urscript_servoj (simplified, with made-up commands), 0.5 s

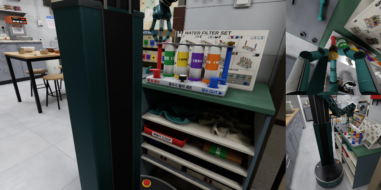R joints -113 29 74 36 -86 117, -171 422 974, 1 0 -100, 100 0 1, 28, tips 0 -23 151, 19 11 151, -19 11 151. Torso joints 824. Base. Camera 241 -335 983, -53 78 -35, 82 57 2
servoj([-1.9760, 0.5100, 1.2987, 0.6296, -1.5096, 2.0343])
rq_move(207)
set_thumb([0.000, -0.023, 0.151])
set_index([0.019, 0.011, 0.151])
set_middle([-0.019, 0.011, 0.151])
set_torso([0.824])
set_base([0.000, 0.000, 0.0000])

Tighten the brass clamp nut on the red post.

servoj([-2.0009, 0.8295, 0.6904, 0.5473, -1.9648, 0.9432])
rq_move(212)
set_thumb([0.000, -0.020, 0.152])
set_index([0.018, 0.010, 0.153])
set_middle([-0.018, 0.010, 0.153])
set_base([0.000, 0.000, 0.0001])
